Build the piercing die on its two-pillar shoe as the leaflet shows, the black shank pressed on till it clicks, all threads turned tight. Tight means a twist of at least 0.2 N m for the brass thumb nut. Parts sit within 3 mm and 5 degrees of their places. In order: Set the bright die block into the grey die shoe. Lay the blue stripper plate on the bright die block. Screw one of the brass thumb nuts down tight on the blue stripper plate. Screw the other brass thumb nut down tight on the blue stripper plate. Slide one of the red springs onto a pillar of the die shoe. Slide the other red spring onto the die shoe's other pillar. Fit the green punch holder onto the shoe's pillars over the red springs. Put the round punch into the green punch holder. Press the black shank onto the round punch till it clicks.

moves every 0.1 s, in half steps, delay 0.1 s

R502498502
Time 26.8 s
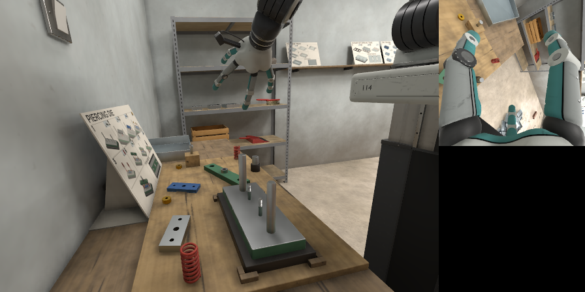C515 R519488413479554581593484534158t500410647i585472647m553573647r447573647l415472647e599379376

Ri502499499l498499499
Ri510497495l490497495
Ri519494490l481494490
Ri518494489l482494489
Ri517495487l483495487
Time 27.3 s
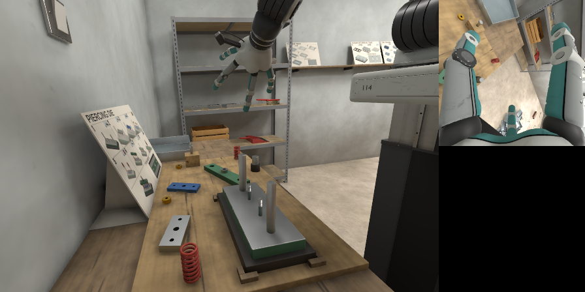C515 R520488413480554582593484534158t500410647i600467640m553573647r447573647l400467640e599379376

hold
Ri509497492l491497492
hold
Ri504498496l496498496
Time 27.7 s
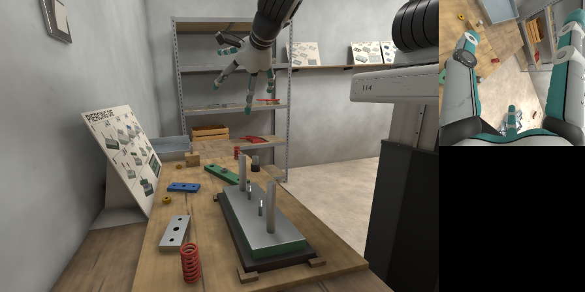C515 R520488413480554582593484534158t500410647i610464632m553573647r447573647l390464632e599379376

Rt500504500m498497500r502497500
Rt500507500m496494500r504494500
Rt500510500m494492500r506492500
Rt500510500m494492500r506492500
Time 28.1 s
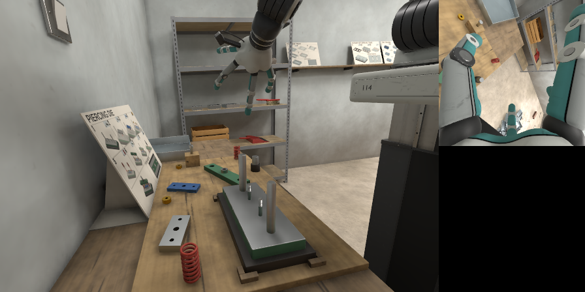C515 R520488413480554582593484534152t500416647i612463630m549568647r451568647l388463630e599379376

Rt500508500m494492500r506492500
Rt500506500m494492500r506492500
Rt500505500m494491500r506491500
Rt500506500m494491500r506491500
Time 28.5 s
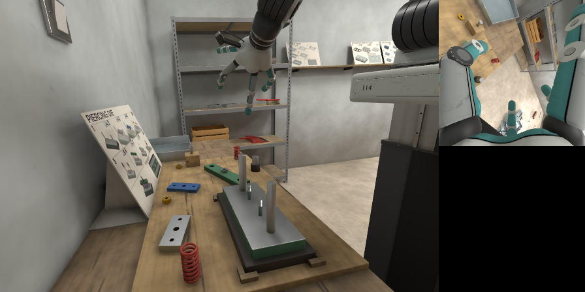C515 R520488413480554582593484534128t500427647i612463629m542558647r458558647l388463629e599379376

Rt500507500m494491500r506491500
R503498504t500508500m493491500r507491500
R503498505t500508500m493491500r507491500
Rt500508500m493491500r507491500
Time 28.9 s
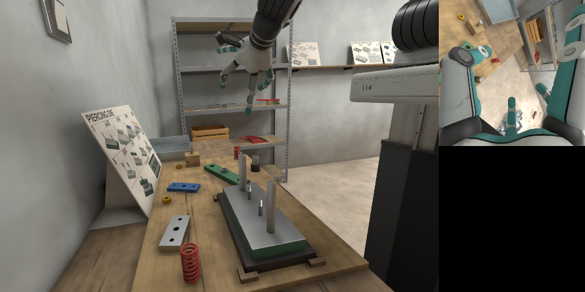C515 R520488413480554582593484534104t500436647i612463629m534547647r466547647l388463629e600379376

Rt500508500m493491500r507491500
Rt500508500m493491500r507491500
Rt500508500m493491500r507491500
Rt500509500m497495500r503495500 B500499501
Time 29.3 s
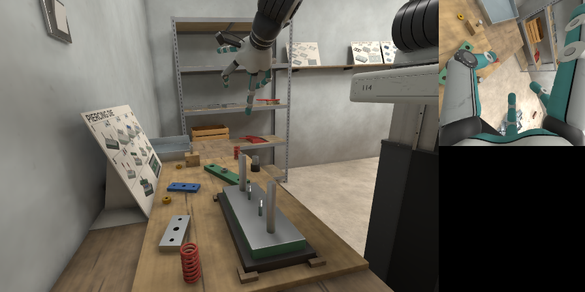C515 R520488413480554582593484534079t500446647i612463629m526536647r474536647l388463629e600379376

Rt500510500m498496500r502496500 B499492504
Rt500511500 B496481509
Rt500504499m497496499r503496499 B494468516
Rt500512496i496502503m492490496r508490496l504502503 B493457521
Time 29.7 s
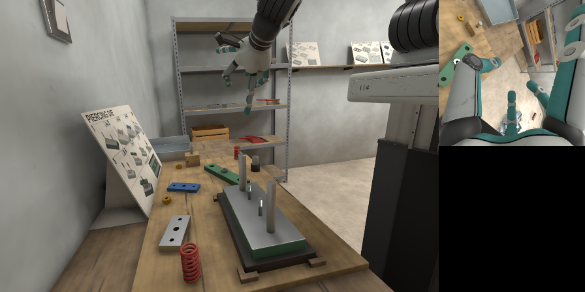C515 R519488415478554581592484535063t500458647i612463629m523531647r477531647l388463629e600379379

Rt500503500i501500500m500501500r500501500l499500500 B492449525
Rt500507499i500500501m498498499r502498499l500500501 B491445527
Rt500498502i503499498m504505502r496505502l497499498 B491444528
Rt500498501 B491447527
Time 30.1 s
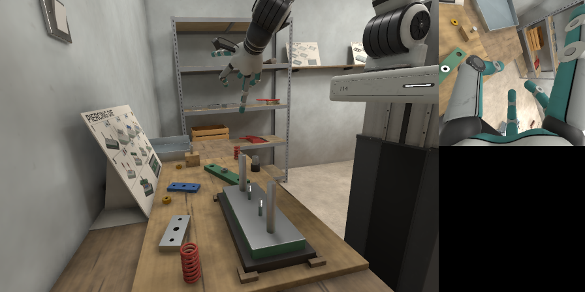C515 R515488429472554579589484542052t500465646i612463630m520527646r480527646l388463630e598379398

B492453524
B493461519
B495472514
B498485508
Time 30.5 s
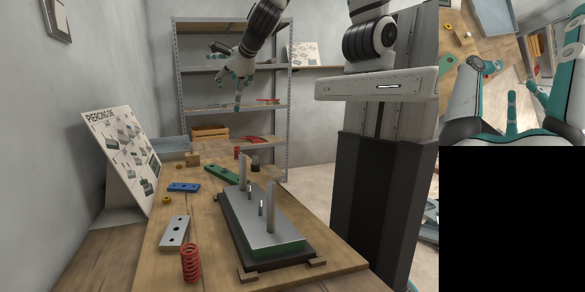C515 R510488441467554577586484548059t500462647i613463629m522530647r478530647l387463629e596379415

hold
hold
hold
hold
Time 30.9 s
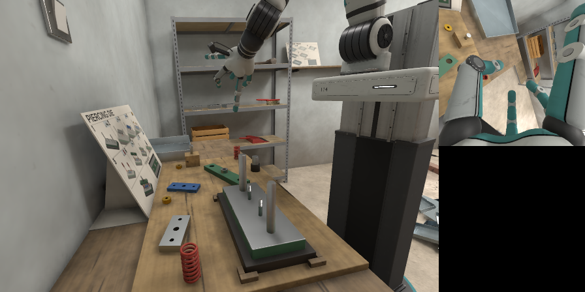C515 R510488440466554577586484549059t500462647i613463629m522530647r478530647l387463629e595379418

hold
hold
hold
hold
R491500474494506502500
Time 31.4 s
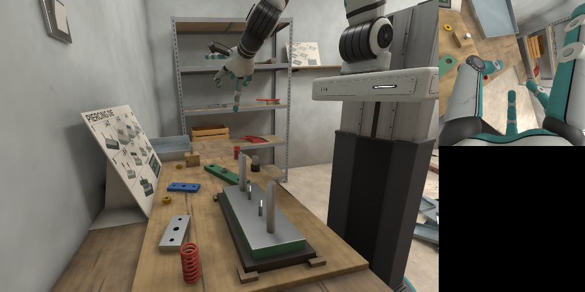C515 R510488441466554577586484549059t500462647i613463629m522530647r478530647l387463629e595379418

R480500443490512502500
R467500413484516502500
R461500395480520503500
R459500387478522503500
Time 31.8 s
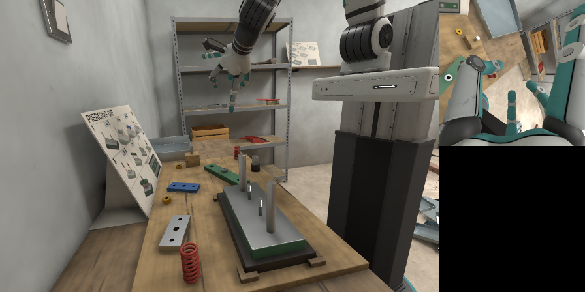C515 R506488429471559575590489543059t500462647i613463629m522530647r478531647l387463629e590381414

R461502387478522503500
R461502387476520501500
R461500389474520501500
R459500389472520501500
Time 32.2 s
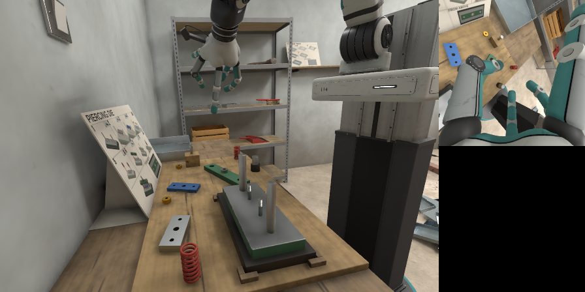C515 R497489404482571569596496529059t500462647i613463629m522530647r478531647l387463629e581388404

R459502389470520501500
R459502391466520499500
R459500391464522497500
R459500393458522497500
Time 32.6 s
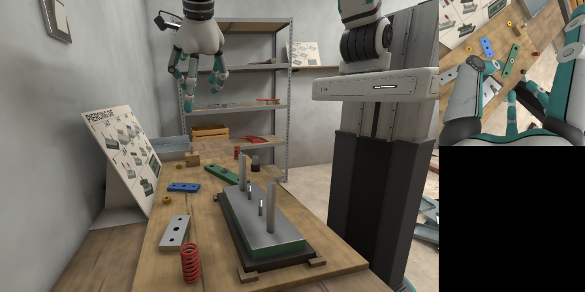C515 R488490378492584554599501514059t500462647i613463629m522530647r478531647l387463629e572397396

R461502395454522495500
R463502409448520494500
R468504423446518496500
R476502447456510501500
